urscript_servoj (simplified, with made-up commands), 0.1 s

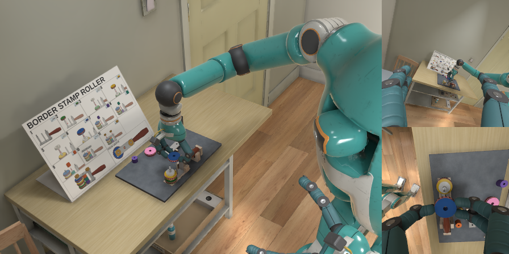R joints 27 59 -13 105 60 -98 86, 409 -385 82, 1 0 -100, 53 -85 0, 32, tips 0 -26 129, 12 23 131, -12 23 131. L joints 16 44 17 132 -72 58 -99, 389 162 392, 38 -92 -7, -83 -37 43, 126, tips 0 75 145, 12 -74 147, -12 -74 147. Torso joints 460. Base. Camera 689 583 993, -26 -74 -62, -93 37 -5
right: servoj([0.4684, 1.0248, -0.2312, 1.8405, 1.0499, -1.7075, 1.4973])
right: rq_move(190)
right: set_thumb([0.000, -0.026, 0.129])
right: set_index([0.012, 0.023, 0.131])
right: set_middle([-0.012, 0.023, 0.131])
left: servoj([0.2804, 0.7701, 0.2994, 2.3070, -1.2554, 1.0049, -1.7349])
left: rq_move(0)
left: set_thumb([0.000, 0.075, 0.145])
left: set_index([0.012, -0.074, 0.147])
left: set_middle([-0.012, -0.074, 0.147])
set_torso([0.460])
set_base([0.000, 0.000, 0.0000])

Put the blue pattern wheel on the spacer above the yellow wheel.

right: servoj([0.4691, 1.0167, -0.2400, 1.8344, 1.0387, -1.6999, 1.4968])
right: rq_move(220)
right: set_thumb([0.000, -0.021, 0.128])
right: set_index([0.012, 0.018, 0.129])
right: set_middle([-0.012, 0.019, 0.129])
set_base([0.000, 0.000, 0.0002])
